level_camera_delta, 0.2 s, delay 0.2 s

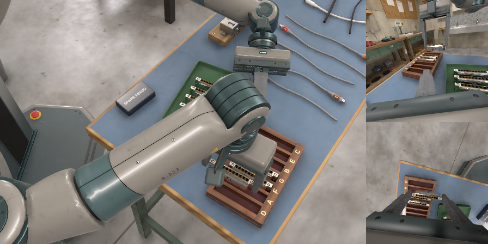R 94 661 329, 8 99 11, -85 1 53, 99. L 172 707 492, -11 31 -94, -99 1 12, 0. Camera 745, 0 83 56, 100 0 0

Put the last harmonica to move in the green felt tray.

R456499593501494500489 L500504501501500500501
